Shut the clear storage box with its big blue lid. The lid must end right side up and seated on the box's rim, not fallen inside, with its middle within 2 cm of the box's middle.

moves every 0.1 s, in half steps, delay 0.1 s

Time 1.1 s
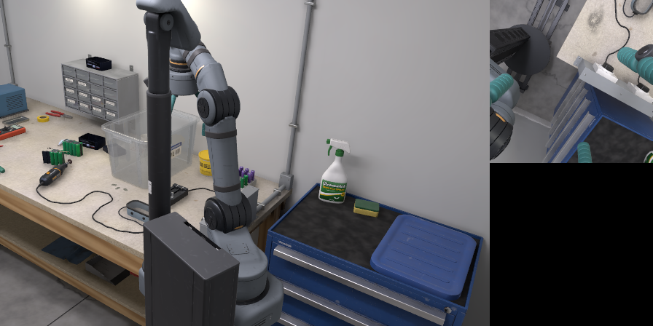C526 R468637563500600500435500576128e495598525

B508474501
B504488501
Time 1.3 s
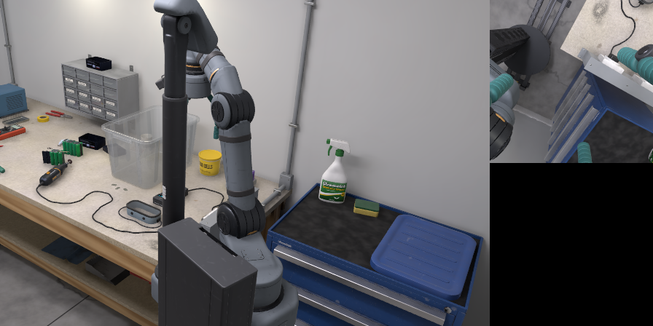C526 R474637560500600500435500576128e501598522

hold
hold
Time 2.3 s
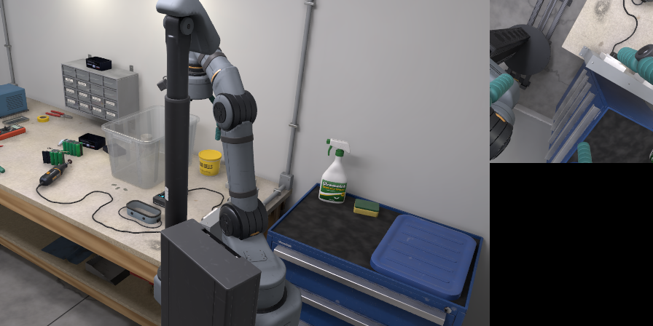C526 R474637560500600500435500576128e501598522

R543508508502494499460
R567512508502492499460
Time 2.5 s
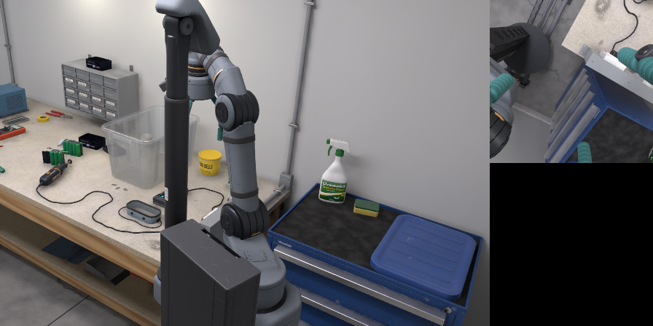C526 R478638561501600500433501575123e505597520

R585516507502490499460e552492469
R600520504502488499460
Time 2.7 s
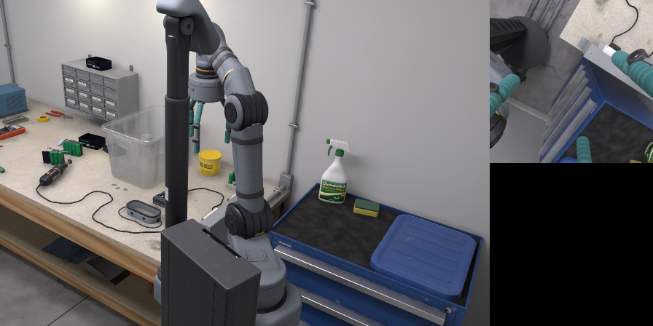C526 R487640561501600501431501572108e511597517

R613524501503486497460
R622528499502486496460
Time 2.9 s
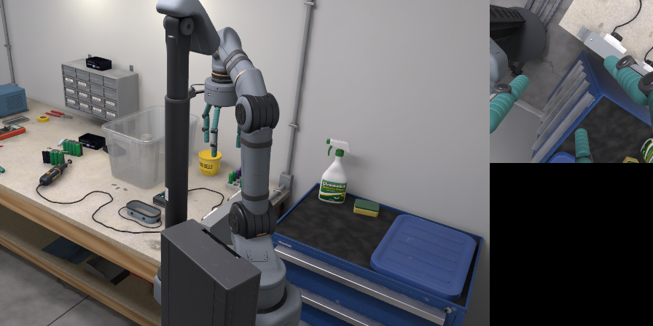C526 R500643561502600502427500568089e518596512

R624530494502486496468
R620532490502486496500
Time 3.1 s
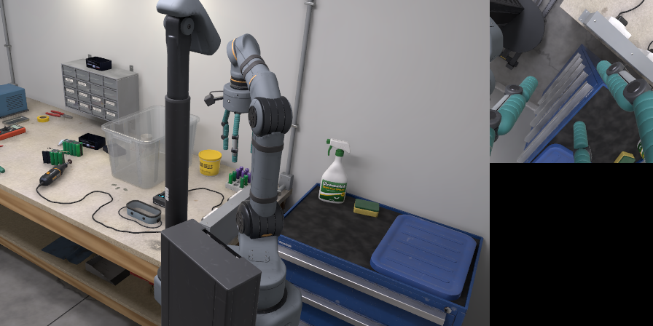C526 R514646561503600502423501564071e525596507

R617532487502486496500
R619534486502486496500
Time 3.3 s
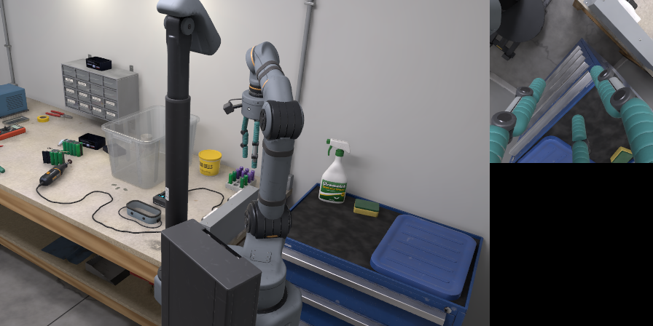C526 R526650559503600503419501559058e530596502

R619536483503486495500
R618536481503486495500
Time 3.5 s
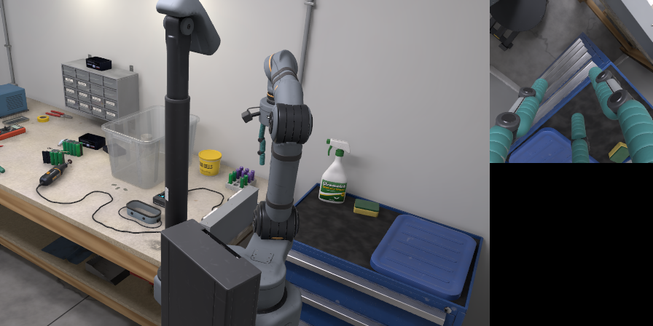C526 R540654557504600504416502555058e535596497

R617536480502486496500
R615538478502486496500
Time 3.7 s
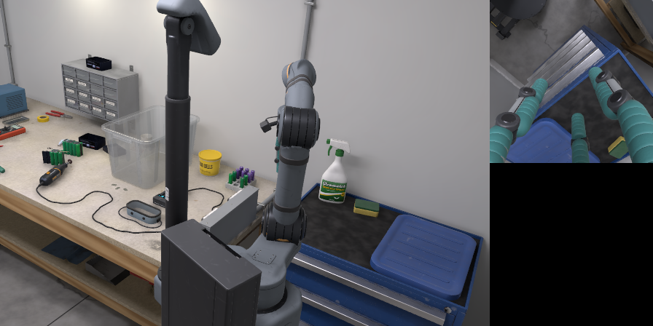C526 R553658554505600505413502550058e538596494

R616542475503486495500
R614542474503486495500
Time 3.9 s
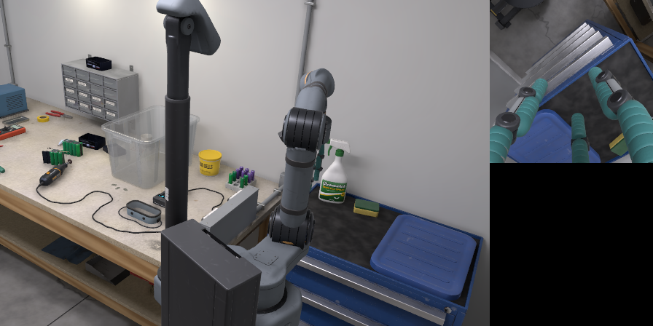C526 R565663551506600506411503545058e542596491

R613542472502484496500
R613544472502484496500
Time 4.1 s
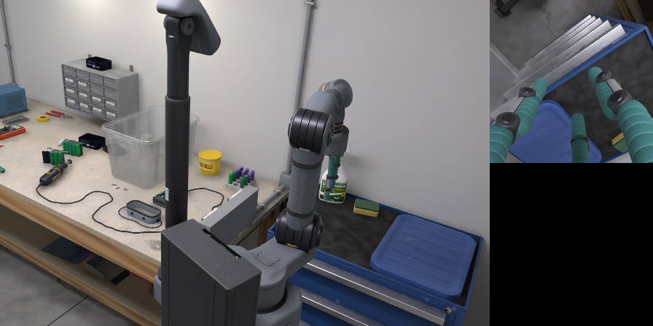C526 R578668548506600507408503539058e546596491

R613548472503486495500
R613548472503486495500
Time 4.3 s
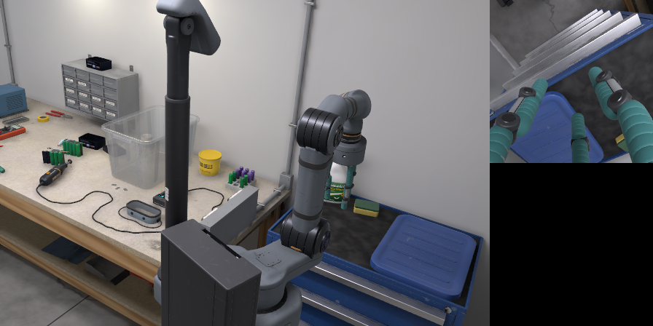C526 R590673545507599508406504534058e551596491

R612550471503486495500
R609552470503486495500
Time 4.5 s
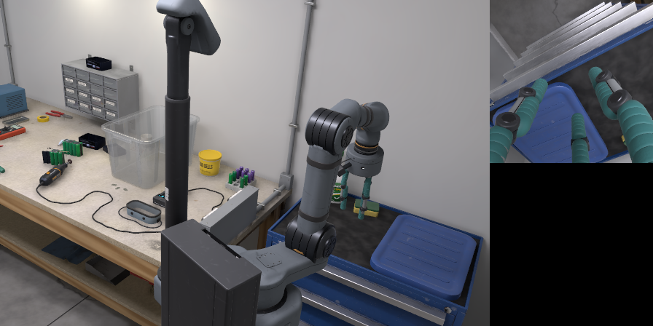C526 R602679541507599509404504528058e557596492

R609554470503486495500
R609558470503486495500
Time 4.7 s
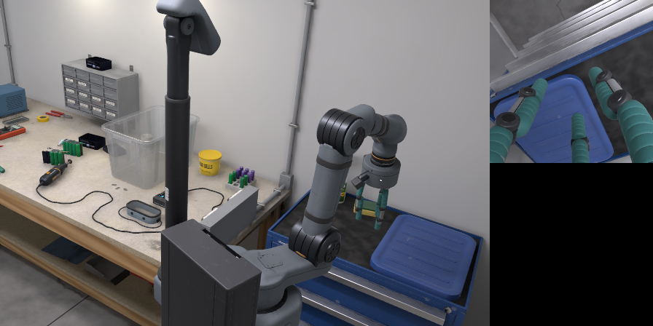C526 R614685537508599511403505523058e565597493

R606560470503486495500
R600562473503486495500
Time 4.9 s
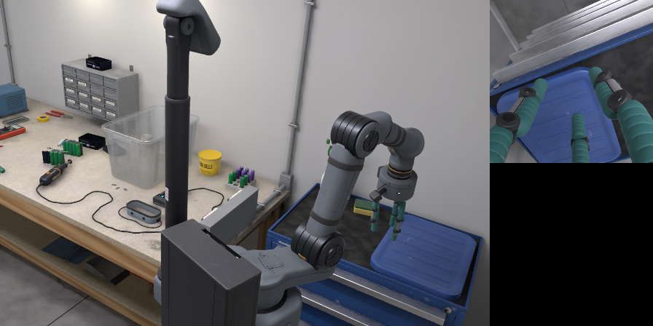C526 R626692534508599512402506517058e574599493

R591560475503486495500
R577554479502488496500
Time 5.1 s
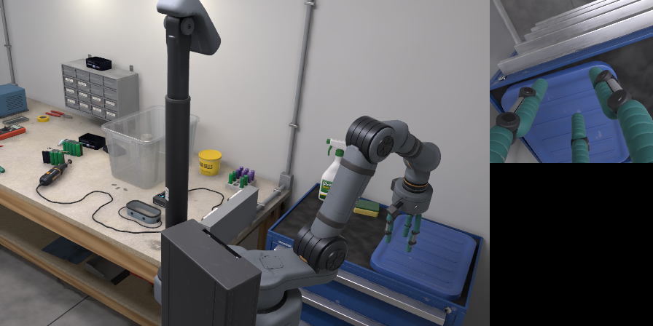C526 R636699530508599513401506512058e583602494

R561546485502490496500
R542536491502494496500
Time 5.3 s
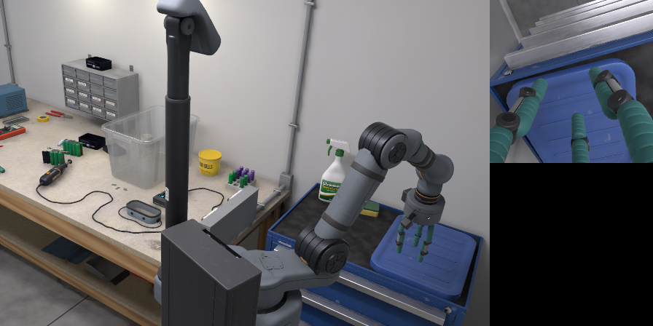C526 R643704528508599514401507508058e590605494

R527524495502496496500
R514510501
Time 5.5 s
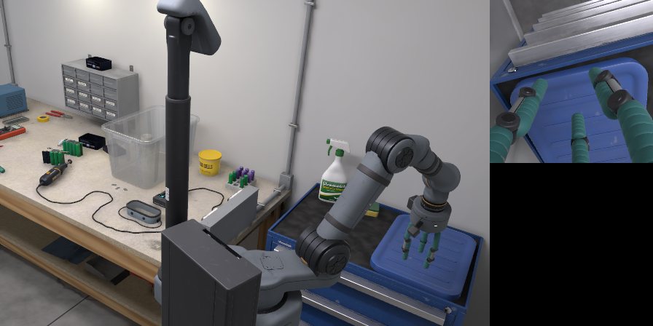C526 R646707527509599515401508507058e593607494

R504502502
hold
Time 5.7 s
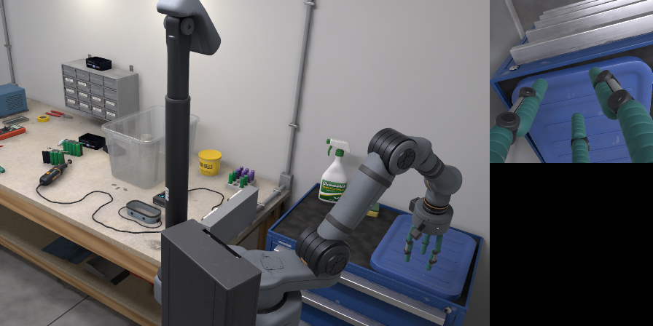C526 R647708527509598515401508506058e593607494

hold
hold
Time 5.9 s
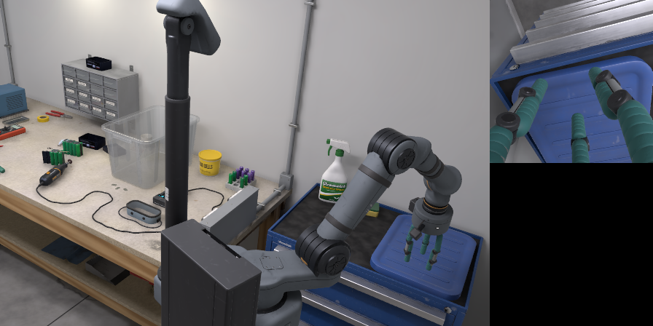C526 R647708527510598515401509506058e593607494

hold
R500500503
hold
R498500501
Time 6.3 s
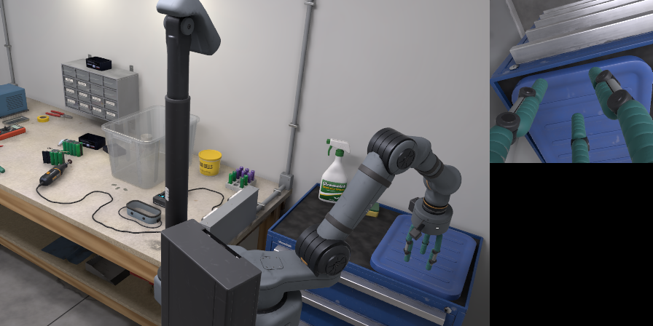C526 R647708527510598515401509506058e593607494

hold
hold
R502516506
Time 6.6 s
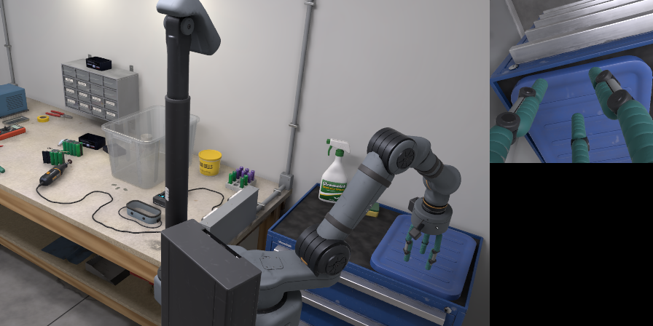C526 R647708527510598515401509506058e593607494

R506534513
R508550522
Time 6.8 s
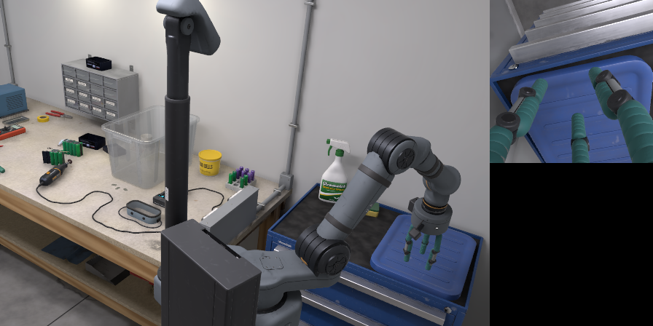C526 R647710528510598515401509506058e595608496

R509560526
R508564525
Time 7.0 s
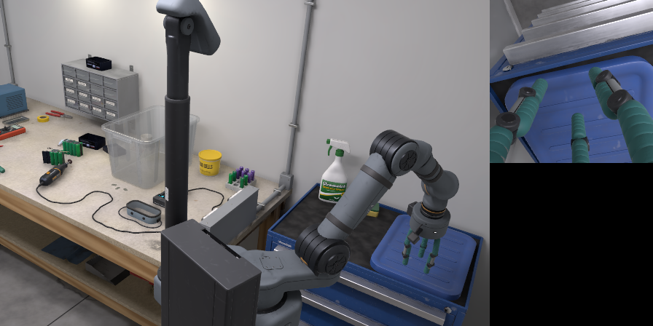C526 R648716531509598515401508506058e598611499

R507560520
R505550512
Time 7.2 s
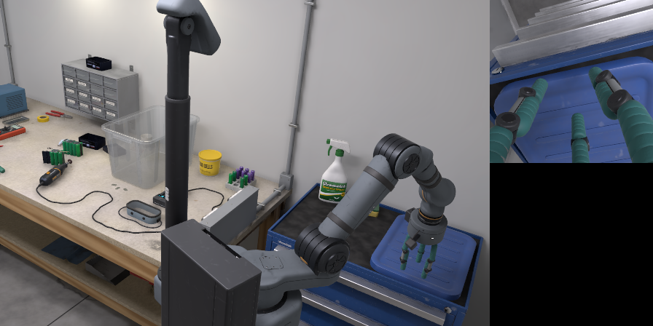C526 R649723534509599515401508506058e601615502

R501540504
R500532500
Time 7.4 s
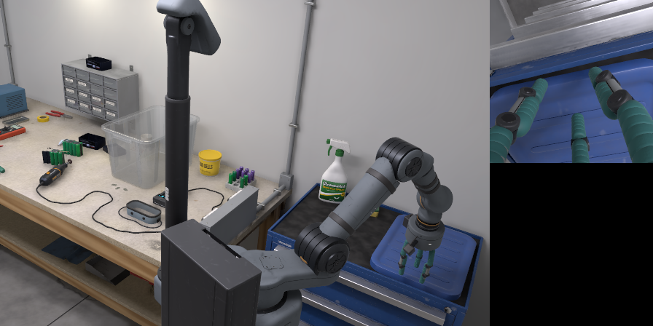C526 R649729535509598515401508506058e603617503

R500526500
R500522500
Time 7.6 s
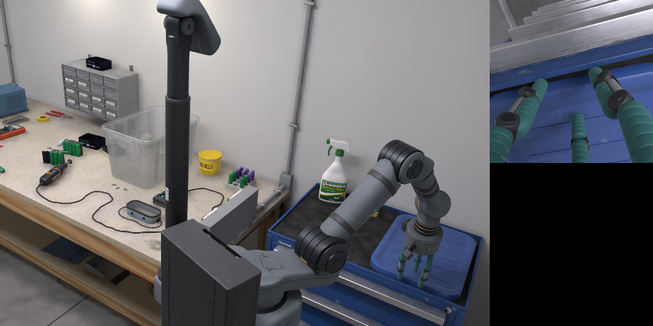C526 R649732535509598515401508506058e605619504

R500518500
R500510500
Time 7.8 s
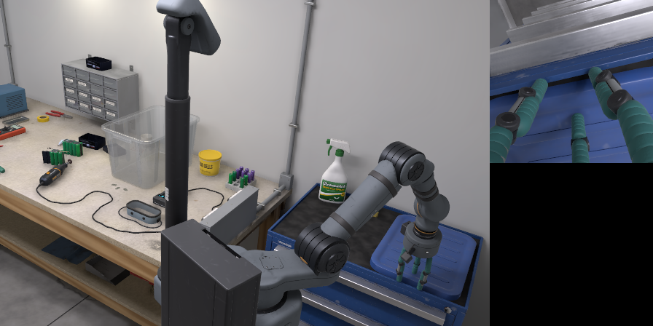C526 R649734535509598515401508506058e605620504

R500510500
hold
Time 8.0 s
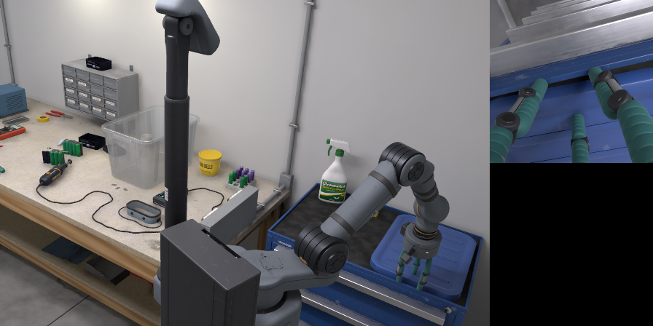C526 R649734535509598515401509506058e605620504

hold
R500510500500500500490
R500510500500500500490
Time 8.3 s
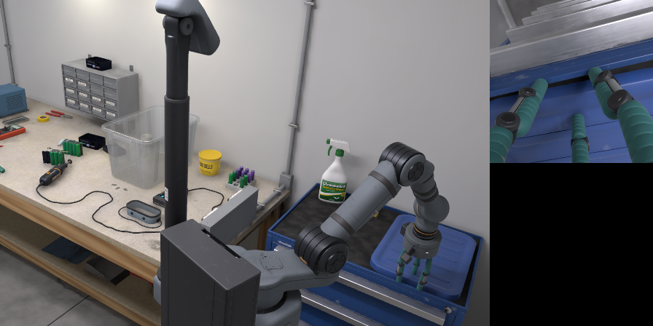C526 R649734535509598515401509506057e605620504

R500510500500500500490
R503510500500500500490
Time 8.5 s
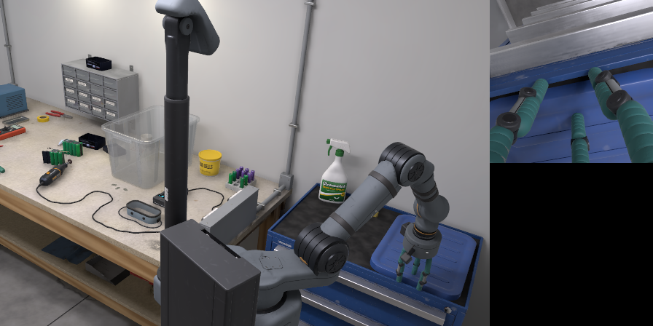C526 R649734535509598515401508506051e605620504

R500510500498500501460
R499510498498500501460
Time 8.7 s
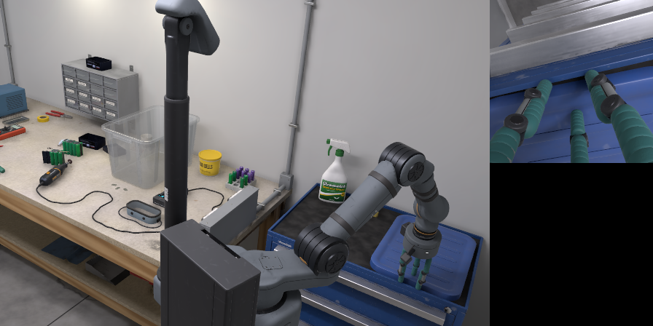C526 R649734535510598515401509506043e605620504

R499512498498500501460
R499512498498500501490
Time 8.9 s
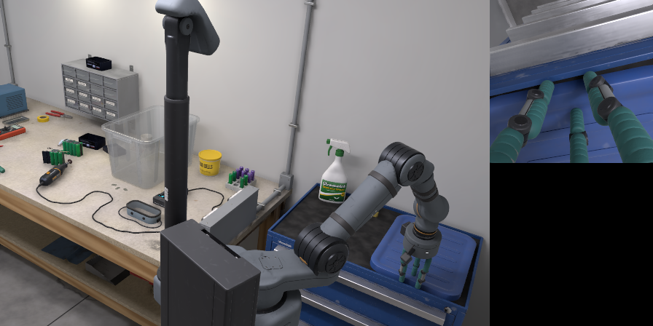C526 R649734535510598516401509507036e605619504

R500512500497500503490
R500512500497500503490
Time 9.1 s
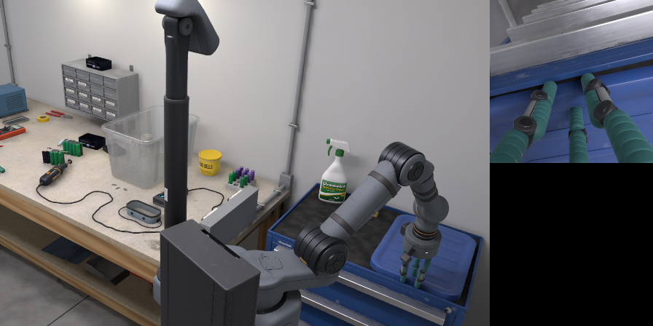C526 R649734535511598516401510506035e605619504

R500506500498500501490
R500492500
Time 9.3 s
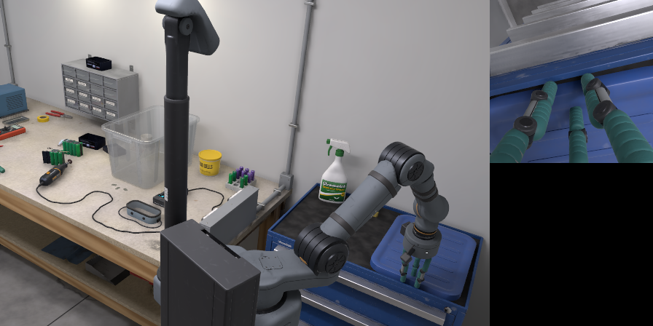C526 R649734535510598515401509506035e605619504

R500472500
R498450501
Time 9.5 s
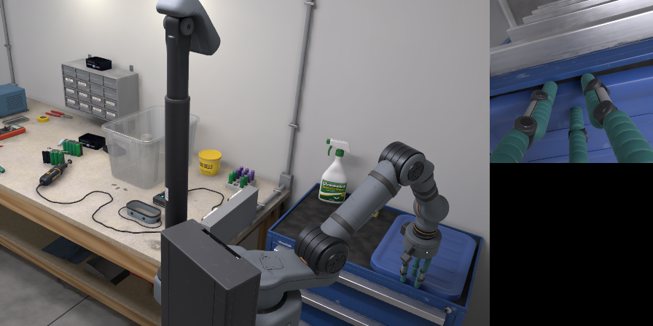C526 R649732535509599514401509506035e604618504

R498432501
R498420501
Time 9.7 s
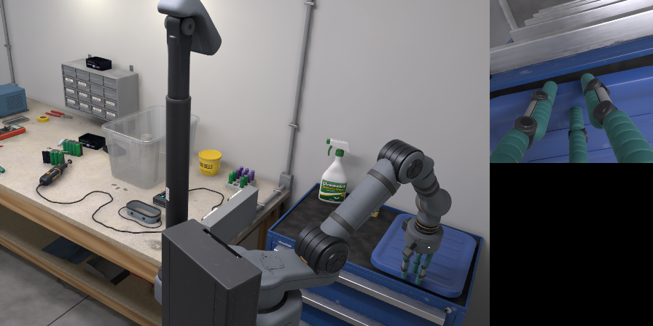C526 R649726535509599513400508506034e601615503

R497410503
R491400505
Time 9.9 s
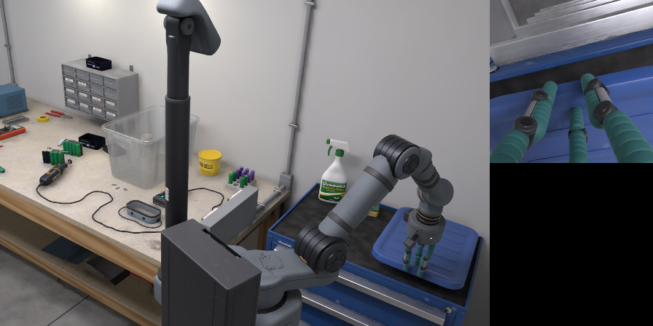C526 R649717535509599513401508506034e597611501

R485396510504498499500
R476396512
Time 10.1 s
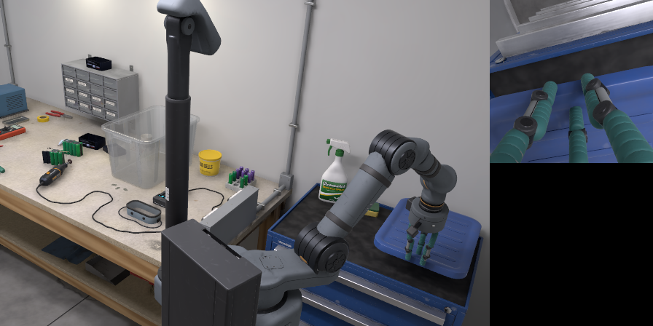C526 R647706535509599513401508506034e593608499

R470400515505498496500
R463404518
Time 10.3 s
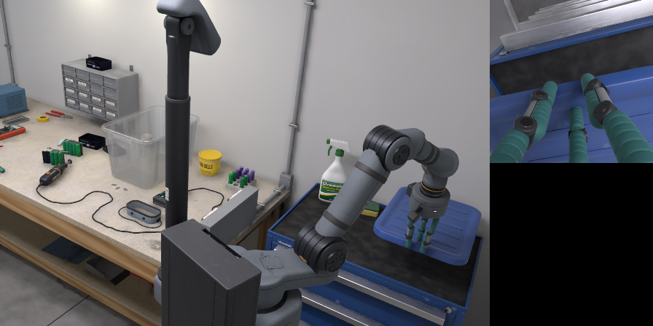C526 R645695536509599514400508506034e587605498

R453406522
R444412527504498499500
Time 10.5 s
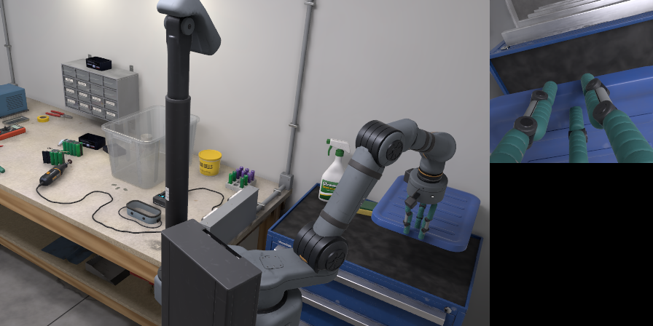C526 R640685538510599514401509505034e582602497

R437420530
R431428533
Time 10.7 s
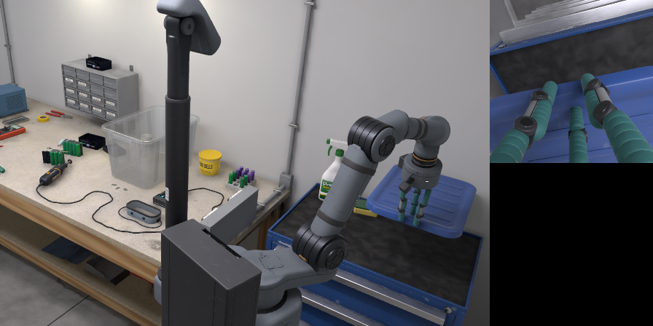C526 R634675541510598514401509505034e577600497

R425436535504498499500
R417446539
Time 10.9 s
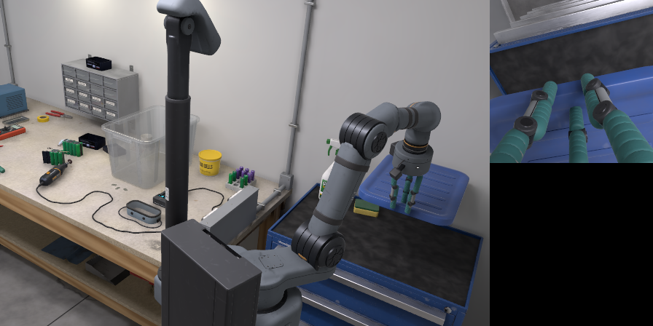C526 R626668545510598514401509505034e571599497

R417456539
R422466535504498499500
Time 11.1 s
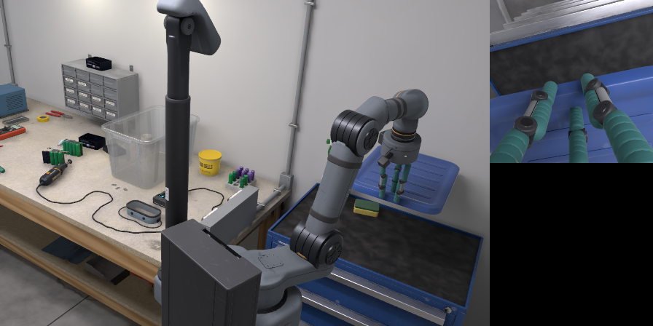C526 R617662549510598515401509505034e566598498

R434476530
R448484523
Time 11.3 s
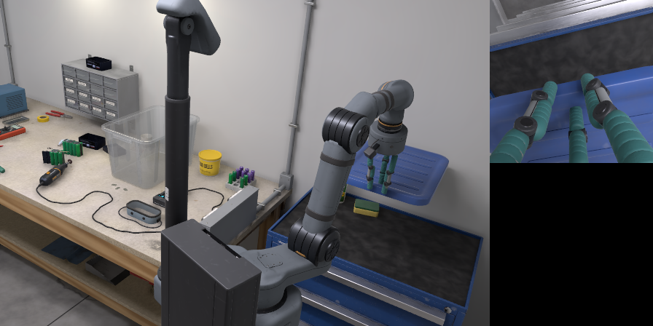C526 R609659553510598515401510505034e562597498

R468490514
hold
